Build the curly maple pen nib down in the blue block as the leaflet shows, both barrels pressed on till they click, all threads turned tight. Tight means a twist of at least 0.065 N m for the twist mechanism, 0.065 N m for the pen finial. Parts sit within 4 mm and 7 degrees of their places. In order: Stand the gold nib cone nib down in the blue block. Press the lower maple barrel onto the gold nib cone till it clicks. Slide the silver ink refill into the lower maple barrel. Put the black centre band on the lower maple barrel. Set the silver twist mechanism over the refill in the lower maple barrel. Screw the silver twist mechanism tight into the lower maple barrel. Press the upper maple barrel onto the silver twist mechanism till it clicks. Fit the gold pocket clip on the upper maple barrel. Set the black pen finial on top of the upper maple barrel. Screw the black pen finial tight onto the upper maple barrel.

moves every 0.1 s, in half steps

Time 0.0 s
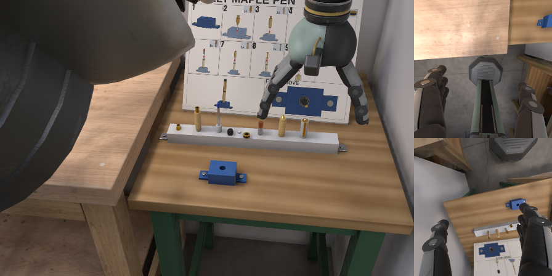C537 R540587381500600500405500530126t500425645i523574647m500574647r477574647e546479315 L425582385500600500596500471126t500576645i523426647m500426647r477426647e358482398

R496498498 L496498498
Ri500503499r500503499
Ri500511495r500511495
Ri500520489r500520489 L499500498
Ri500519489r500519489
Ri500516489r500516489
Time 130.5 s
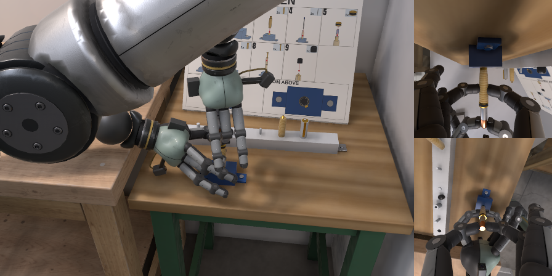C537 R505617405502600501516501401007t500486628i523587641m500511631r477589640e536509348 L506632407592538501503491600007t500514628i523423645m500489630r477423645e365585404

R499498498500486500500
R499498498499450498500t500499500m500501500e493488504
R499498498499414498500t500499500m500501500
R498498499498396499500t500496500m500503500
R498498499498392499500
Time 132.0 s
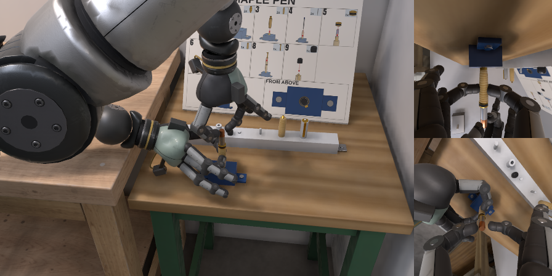C537 R506617406502600501579497561016t500483628i523595636m500516631r477600632e530500350 L506632407592538501503491600007t500514628i523423645m500489630r477423645e366585404

Rr500503497
Rt500501501i500506495m500498500
R497498497t500505501m500494500
Rt500505500
Rt500505500m500494500
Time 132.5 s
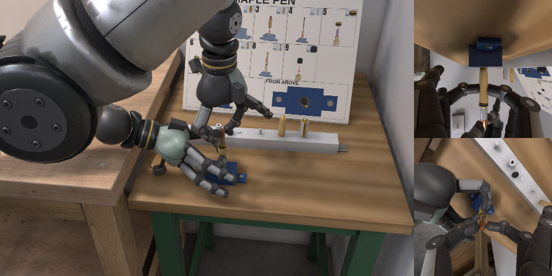C537 R506617406502600501579498561009t500485629i523603629m500512631r477602629e530500350 L506632407592538501503491600007t500514628i523423645m500489630r477423645e366585404

Rt500499499m500499499
Rt500506496i500498502m500488493r500497502
Rt500513491i500495504m500479484r500494505
Rt500518487i500492506m500473478r500494505
R498498499500506500500t500517488i500494505m500474479r500494505
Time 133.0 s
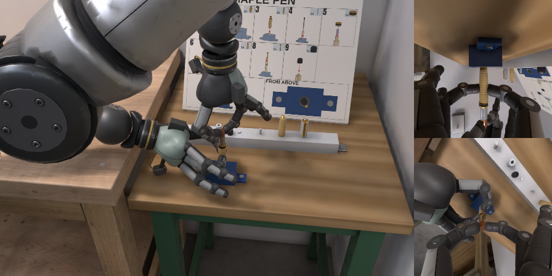C537 R506617406502600501579497561006t500487628i523598633m500510630r477598633e530500350 L506632407592538501503491600007t500514628i523423645m500489630r477423645e366585404

R498498499500538500500t500518488i500494505m500473479r500494505
R499498498502572501500i500493505r500493505
R499498496502588501500r500493504
R499498496501590502500i500496503m500472478r500493504
R497498497500588500500i500495503r500493504
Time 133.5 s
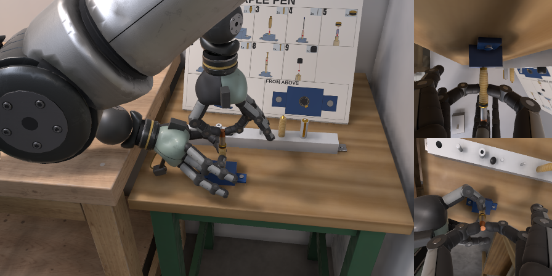C537 R506617406502600501600498503005t500487628i523589640m500510631r477588640e532503349 L506632407592538501503491600007t500514629i523423645m500489630r477423645e366585404

R498498499502584499500i500496502r500493504
R498498499502552499500i500499501r500493504e502504499
Ri500498501
hold
Ri500499500r500498501
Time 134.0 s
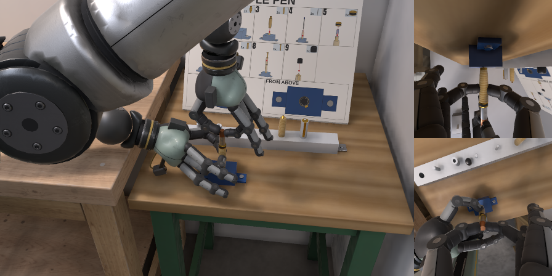C537 R506617405503600501593498464005t500487629i523584643m500510631r477579645e533504349 L506632407592538501503491600007t500515629i523423645m500489630r477423645e366585404

Ri500499500r500499500
Ri500498501
R498498499501522502500i500496502r500499500
R498498499501560502500
R498498499502562501500
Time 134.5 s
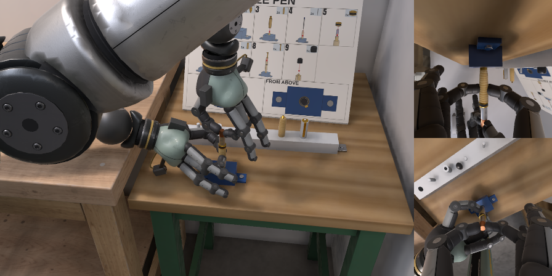C537 R506617406502600501580499440005t500487629i523581644m500510631r477577645e534505349 L506632407592538501503491600008t500515629i523423645m500490630r477423645e366585404

R498498499502532499500
R497498497500508500500i500498501
hold
hold
R498498499500538500500
